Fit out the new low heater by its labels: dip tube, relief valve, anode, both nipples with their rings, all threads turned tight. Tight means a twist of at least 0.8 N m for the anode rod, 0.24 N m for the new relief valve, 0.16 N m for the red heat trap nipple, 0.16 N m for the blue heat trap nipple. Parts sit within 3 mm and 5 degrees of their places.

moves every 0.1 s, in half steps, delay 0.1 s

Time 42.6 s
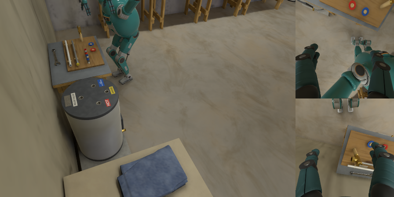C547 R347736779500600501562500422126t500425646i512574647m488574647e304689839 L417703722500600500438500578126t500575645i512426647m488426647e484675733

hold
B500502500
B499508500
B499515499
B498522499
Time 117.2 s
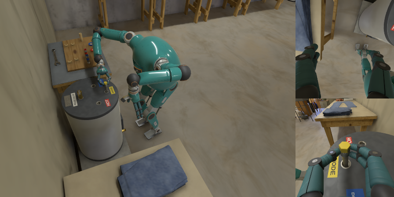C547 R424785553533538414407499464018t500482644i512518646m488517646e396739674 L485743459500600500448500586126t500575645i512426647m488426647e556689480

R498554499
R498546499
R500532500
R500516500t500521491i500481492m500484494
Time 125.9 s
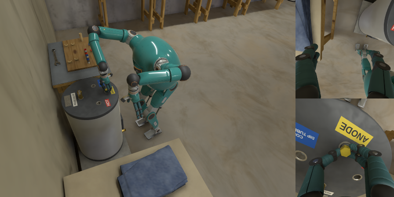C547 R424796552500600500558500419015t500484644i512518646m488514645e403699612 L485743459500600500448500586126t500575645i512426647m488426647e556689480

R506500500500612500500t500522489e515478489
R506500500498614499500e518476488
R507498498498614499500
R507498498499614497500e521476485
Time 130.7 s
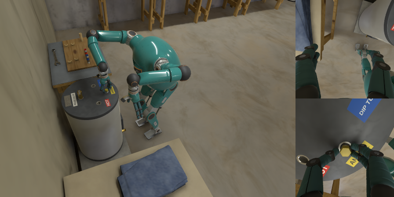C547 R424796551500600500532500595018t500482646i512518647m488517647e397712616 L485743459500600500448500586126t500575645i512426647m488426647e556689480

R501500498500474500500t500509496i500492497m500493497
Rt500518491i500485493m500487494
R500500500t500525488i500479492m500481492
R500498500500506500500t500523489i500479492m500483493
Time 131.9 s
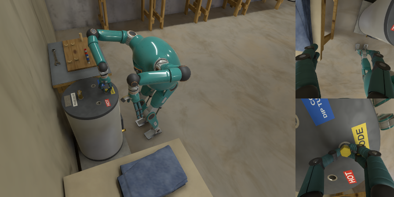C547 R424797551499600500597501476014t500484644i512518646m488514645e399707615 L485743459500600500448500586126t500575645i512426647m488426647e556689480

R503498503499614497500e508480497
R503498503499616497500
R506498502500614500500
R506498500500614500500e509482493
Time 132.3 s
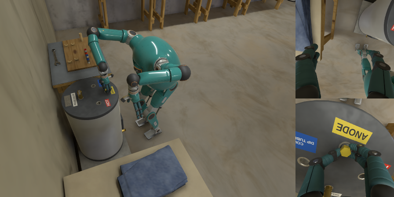C547 R424797552500600500554500416014t500484644i512518646m488514645e400704614 L485743459500600500448500586126t500575645i512426647m488426647e556689480

R506498500498616499500e512478492
R506498500499614497500e513480490
R507498498499614497500
R506498496500616500500e516476487
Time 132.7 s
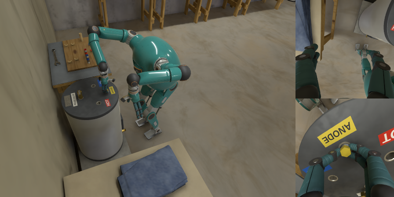C547 R424797552500600500470500405014t500484644i512518646m488514645e402700612 L485743459500600500448500586126t500575645i512426647m488426647e556689480

R506498496498614499500
R506498496498614499500e517474490
R504498495499616497500
R505498493498614499500
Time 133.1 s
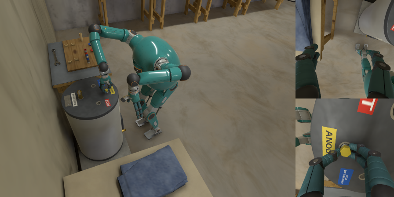C547 R425797552500600501404500473014t500484644i512518646m488514645e406695610 L485743459500600500448500586126t500575645i512426647m488426647e556689480

R503498493498614499500e524474484
R502498494498614499500e526470482
R500498494498614499500
R500498494498610499500t500518491i500483493m500487495e526476482
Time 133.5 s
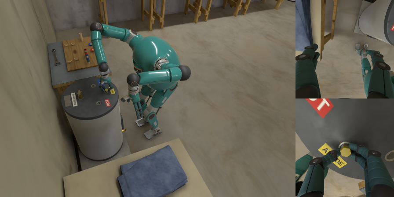C547 R425797552500600500411500546014t500485644i512518646m488514645e411689606 L485743459500600500448500586126t500575645i512426647m488426647e556689480

R500498496498572499500t500507497i500493498m500495498
R500498496500526500500t500499500i500501500m500501500
R499498497500504500500t500498500i500502500m500502500
Rt500497500i500503500m500503500
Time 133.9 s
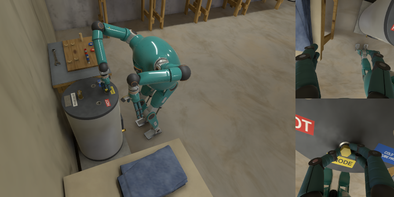C547 R425797551500600501431500572018t500483644i512520647m488516646e413687605 L485743459500600500448500586126t500575645i512426647m488426647e556689480

R499498497t500496500i500503500m500503500
Rt500493500i500505500m500507500
Rt500494501i500504500m500508500
Rm500508501
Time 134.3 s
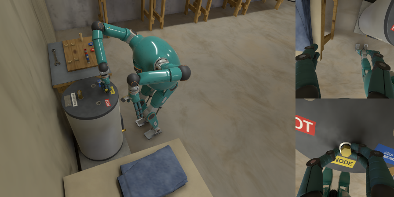C547 R425797551500600500430500572031t500476645i512525647m488524646e413687605 L485743459500600500448500586126t500575645i512426647m488426647e556689480

Rt500498501i500501500m500504501
R502500501500494500500m500500501
R502500501500456500500t500499500m500499500
R501502503500412500500e480518513
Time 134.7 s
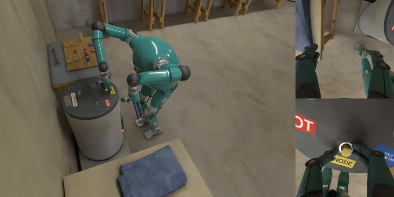C547 R425797551500600500421500561034t500475646i512525647m488526647e412688606 L485743459500600500448500586126t500575645i512426647m488426647e556689480

R499502502500390500500
R499500502502388501500
R499500502502386501500e479522515
R499500502500384500500
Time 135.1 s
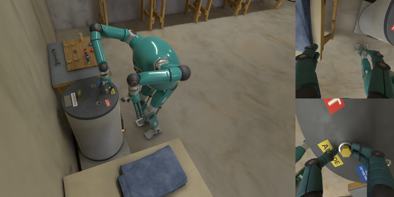C547 R425797551500600501404500470034t500474645i512525647m488525647e407694609 L485743459500600500448500586126t500575645i512426647m488426647e556689480

R499500502500384500500e481522514
R499500502500386500500
R499500502500386500500e488518508
R497500501499386502500
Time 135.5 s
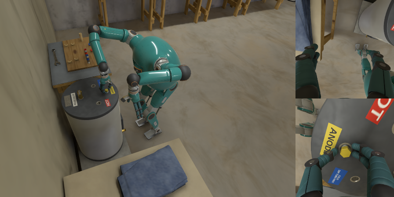C547 R425797552500600500451500413034t500474645i512525647m488525647e403698612 L485743459500600500448500586126t500575645i512426647m488426647e556689480

R500500500499384502500
R497500501502384501500e488520508
R497500501502386501500
R498500499500386500500e491518505
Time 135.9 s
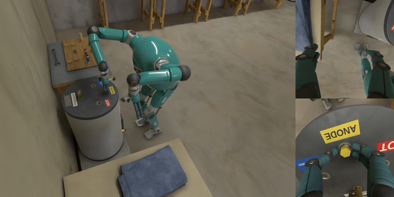C547 R424797552500600500545500411034t500474645i512525647m488525647e400703614 L485743459500600500448500586126t500575645i512426647m488426647e556689480

R498502499500386500500
R499500497501384503500e495512502
R501500498501388503500
R501500498500386500500e494514504
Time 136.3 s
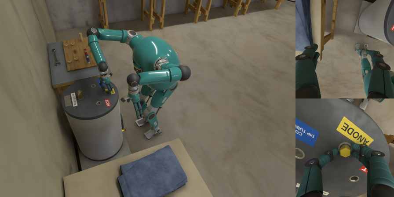C547 R424797552500600500597500478034t500474645i512525647m488525647e399706615 L485743459500600500448500586126t500575645i512426647m488426647e556689480

R498500499500384500500
R499500497502386501500e495514502
R501500498502386501500
R501500498500384500500t500503500i500497500m500496500e497508501
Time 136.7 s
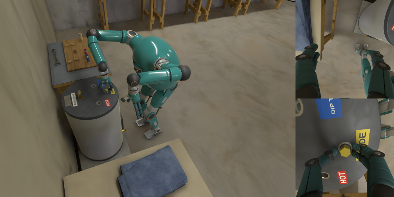C547 R424797551500600500580500561034t500474645i512525647m488525647e398710615 L485743459500600500448500586126t500575645i512426647m488426647e556689480

R501500498500386500500t500512500i500488500m500488500
R503500499499392502500m500488500
R502502501499430502500t500503499i500497499m500497499
R500500500500474500500t500509496i500493497m500493497
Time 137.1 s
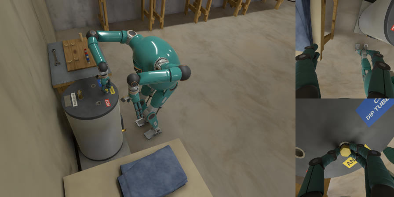C547 R424797551500600500528500596019t500481646i512519647m488516646e397712616 L485743459500600500448500586126t500575645i512426647m488426647e556689480

Rt500518491i500485493m500488494
Rt500522490i500482493m500485494
Rt500515493i500486495m500491496
Rt500516493i500485495m500490497
R500498500500522500500e504488495
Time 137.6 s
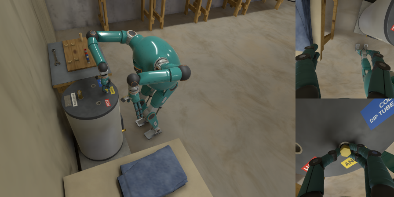C547 R424797551500600500528500596015t500484644i512518646m488514645e397713616 L485743459500600500448500586126t500575645i512426647m488426647e556689480

R497498501500566500500
R497498501500602500500
R499500502500614500500e505486498
R499500502498614499500t500518491i500483493m500488495
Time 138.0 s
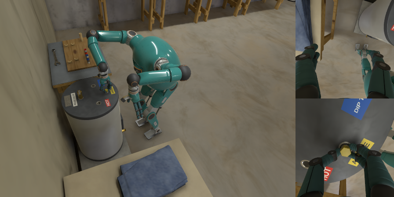C547 R424797551500600500587500550015t500484644i512517646m488514646e398710615 L485743459500600500448500586126t500575645i512426647m488426647e556689480

R499498504498614499500t500517492i500484494m500489496e504486500
R500498504500614500500t500517493m500490496
R501500503500616500500e505484498
R503498503501616498500t500520491i500482493m500488495
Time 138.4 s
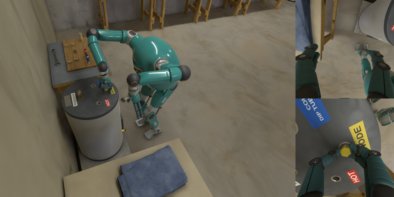C547 R424797551500600500594500466015t500484645i512517646m488514646e399707615 L485743459500600500448500586126t500575645i512426647m488426647e556689480

R503498503501614498500t500519491i500483493e509480495
R504500501500614500500t500520490i500482493
R506498502498614499500t500522489i500480492m500486494
R506498502498614499500t500520490i500483493m500488495e508482497
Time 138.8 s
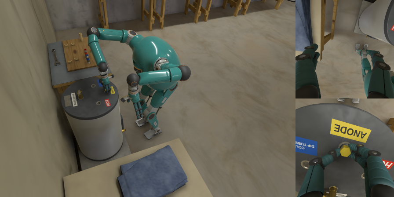C547 R424797552500600500545500410015t500484645i512517646m488514645e400704614 L485743459500600500448500586126t500575645i512426647m488426647e556689480

R506498500498616499500t500522489i500481492m500486494
R507498498500614500500t500523489i500479492m500485494e513478490
R507498498499614497500
R505498498499614497500t500523488e515478489
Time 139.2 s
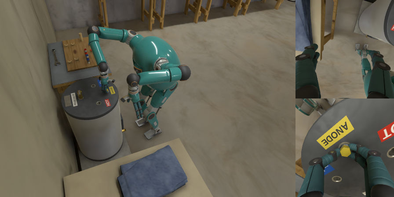C547 R424797552500600500450500413014t500484644i512517646m488514645e402700612 L485743459500600500448500586126t500575645i512426647m488426647e556689480

R506498496498616499500
R506498496500614500500e519476484
R504498495498614499500
R504500495498614499500e521474485
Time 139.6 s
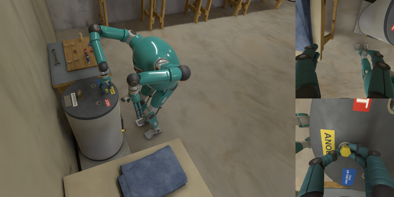C547 R425797552500600500404500472014t500484644i512517646m488514646e406695610 L485743459500600500448500586126t500575645i512426647m488426647e556689480

R502498494499614497500
R502498494501614498500
R500500494500616500500e527474481
R500500494498594499500t500513495i500488496m500492497
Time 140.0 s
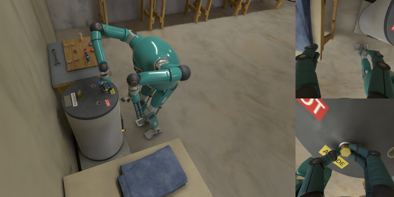C547 R425797552500600501416499555014t500484644i512517646m488514646e411689606 L485743459500600500448500586126t500575645i512426647m488426647e556689480

R500498496498548499500t500501500i500499500m500499500
Rt500499500i500501500m500501500
Rt500498500i500502500m500502500
Rt500497500i500503500m500503500
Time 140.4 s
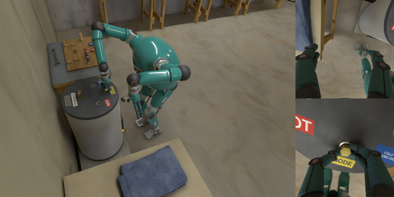C547 R425797551500600500430500571019t500482645i512519646m488516646e412688605 L485743459500600500448500586126t500575645i512426647m488426647e556689480

Rt500493500i500506500m500508500
Rt500493500i500507500m500509500
Ri500504500m500509500
Rm500504500
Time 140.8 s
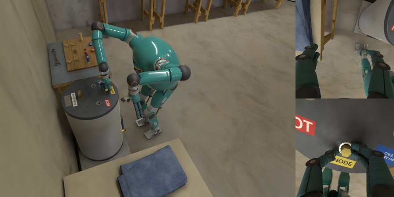C547 R425797551500600500430500571034t500475645i512525647m488526646e412688605 L485743459500600500448500586126t500575645i512426647m488426647e556689480

Rm500501500
R502500501500478500500m500499500
R502500501500432500500e486514509
R501502503502398501500
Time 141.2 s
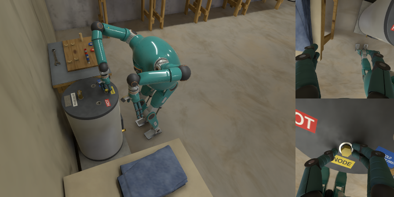C547 R425797551500600500415500553034t500474645i512525647m488526646e411689606 L485743459500600500448500586126t500575645i512426647m488426647e556689480

R500502504502388501500
R499500502500386500500e479522515
R499500502500386500500
R499500502502384501500
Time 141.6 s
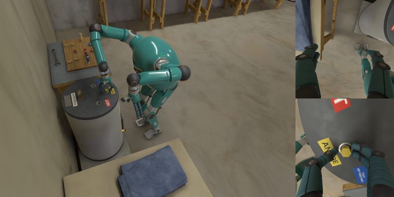C547 R425797552500600500408500460034t500474645i512525646m488525646e406695610 L485743459500600500448500586126t500575645i512426647m488426647e556689480

R499502502502386501500e483524510
R497500501500386500500
R497500501500384500500e487518510
R497502501500384500500
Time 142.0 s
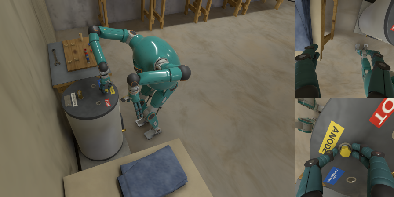C547 R425797552500600500462500408034t500474645i512525646m488525646e402700612 L485743459500600500448500586126t500575645i512426647m488426647e556689480

R500500500499386502500e491516507
R498500499501386503500
R498500499502384501500e491516507
R498500499500384500500
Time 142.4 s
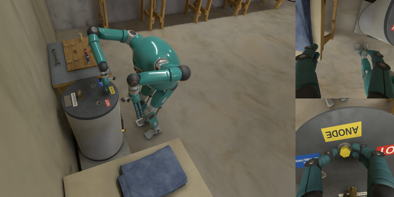C547 R424797552500600500546500411034t500474645i512525646m488525646e400704614 L485743459500600500448500586126t500575645i512426647m488426647e556689480

R498502499500384500500e493512506
R500502500502386501500
R501500498501386503500
R499500497499386502500e496516500
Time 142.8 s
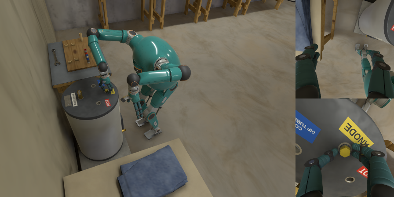C547 R424797551500600500598500479034t500474645i512525646m488525646e398708615 L485743459500600500448500586126t500575645i512426647m488426647e556689480

R498500499500386500500
R501500498502386501500e496514500
R501500498501386503500e498508499
R501502498500384500500t500506500i500493500m500493500
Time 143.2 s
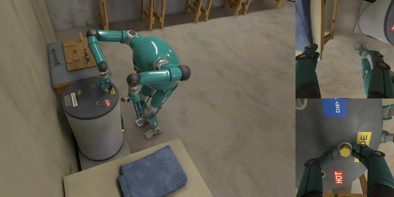C547 R424797551500600500579500561034t500474645i512525646m488525646e398710615 L485743459500600500448500586126t500575645i512426647m488426647e556689480

R503502499500384500500t500511500i500488500m500489500e495510502
R500500500500406500500t500511500m500489500
R500500500500452500500t500501500i500498500m500499500
Rt500502498i500497498m500500499
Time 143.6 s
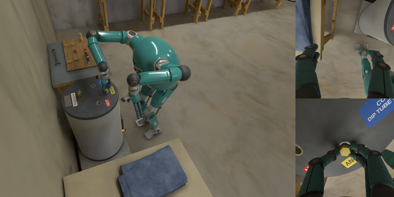C547 R424797551501600500527500596019t500481646i512520648m488516647e397712616 L485743459500600500448500586126t500575645i512426647m488426647e556689480

Rt500503498i500496498
Rt500504498i500495498m500499499
Rt500505498m500498499
R498502499500522500500i500494498
R498502499500568500500t500508497i500491497m500495498e503492497
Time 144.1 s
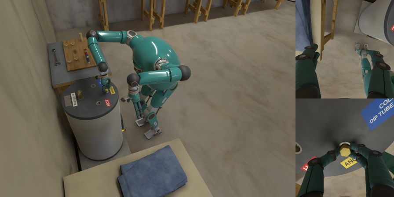C547 R424797551500600500529500596019t500482644i512520647m488517645e397712616 L485743459500600500448500586126t500575645i512426647m488426647e556689480

R500500500498602499500t500509497m500495499
R499500502498614499500t500510497i500492498m500494499e506486500
R499500502500616500500i500492498m500494499
R499500502500614500500t500511496i500491498m500493498
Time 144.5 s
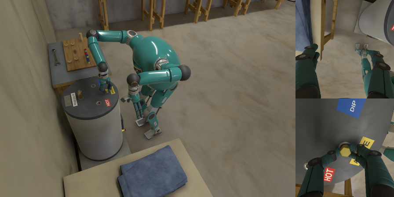C547 R424797551500600500591500541016t500483644i512517646m488515645e398710615 L485743459500600500448500586126t500575645i512426647m488426647e556689480

R501500503500614500500t500513495i500490497m500492497e504484500
R501500503500616500500t500514494
R501500503500616500500t500515494i500489497m500491497e507486494
R503500503498614499500t500516494
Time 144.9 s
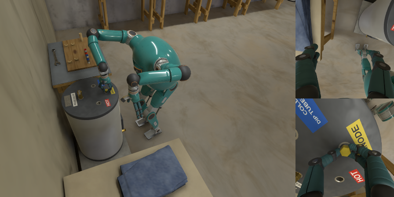C547 R424797551499600500594501466016t500483645i512517646m488514645e399707614 L485743459500600500448500586126t500575645i512426647m488426647e556689480

R504500501498614499500t500516493i500488496m500490496e508480497
R504502501499616497500t500517493i500487496
R504502501501616498500t500518492i500487495m500489496e509482493
R504500500500614500500t500519491i500486495m500488495
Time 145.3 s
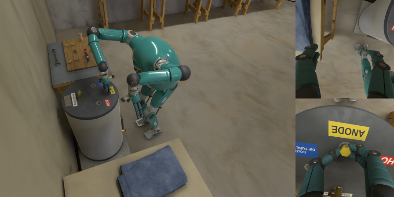C547 R424797552500600500524500403015t500483645i512517646m488514645e400703614 L485743459500600500448500586126t500575645i512426647m488426647e556689480

R506500500500616500500
R507500498498614499500t500520491i500485495m500487495e513480490
R505500498498616499500t500521490i500484494
R506500496498616499500t500522490m500486494e516478487
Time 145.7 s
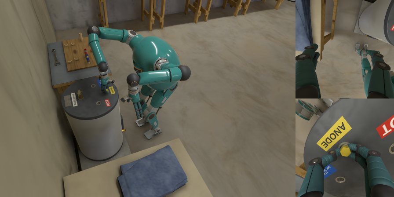C547 R424797552500600500450500413015t500483644i512517646m488514645e403699612 L485743459500600500448500586126t500575645i512426647m488426647e556689480

R506500496498614499500
R504500495499614497500t500523488i500482493m500484493e519476486
R502500494499614497500
R502500494500616500500
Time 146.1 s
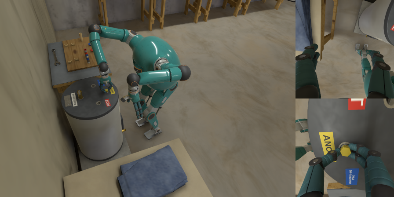C547 R425797552500600500402500482014t500484644i512517646m488514645e406694609 L485743459500600500448500586126t500575645i512426647m488426647e556689480

R502500494500616500500e523478481
R500500494498614499500
R500500496498594499500t500513494i500489496m500490496e521480485
R500500496499548497500t500501500i500499500m500499500
